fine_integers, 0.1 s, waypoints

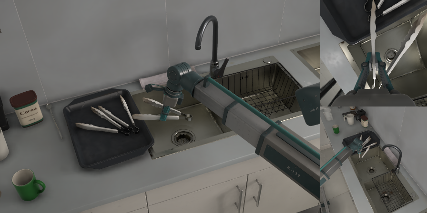R 721 361 263, 10 30 -95, 92 -39 -3, 7. Camera -420 678 1398, 71 -19 -67, -31 -95 -6
72103,36051,26268,-24379,-16095,-3689,678

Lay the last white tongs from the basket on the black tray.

71510,42357,26068,-22258,-18508,-3605,0
